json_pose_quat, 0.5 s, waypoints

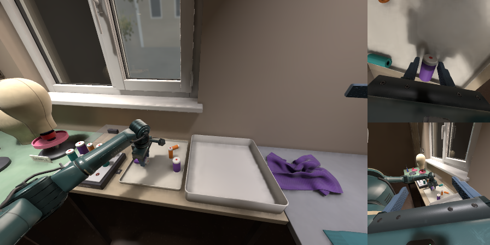R 235 -274 430, 58 81 -7, 81 -57 17, 110. L 573 137 32, 19 9 -98, -96 25 -16, 45. Base. Camera 119 -9 493, 86 -9 -50, -10 -99 0
{"right": {"position": [0.235, -0.274, 0.430], "rotation": [0.259, -0.620, -0.388, -0.631], "gripper": 0.110}, "left": {"position": [0.573, 0.137, 0.032], "rotation": [0.104, -0.613, 0.782, -0.022], "gripper": 0.045}, "base": [0.000, 0.000, 0.000]}

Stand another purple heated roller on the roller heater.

{"left": {"position": [0.574, 0.137, 0.026], "rotation": [0.105, -0.613, 0.782, -0.023], "gripper": 0.005}}
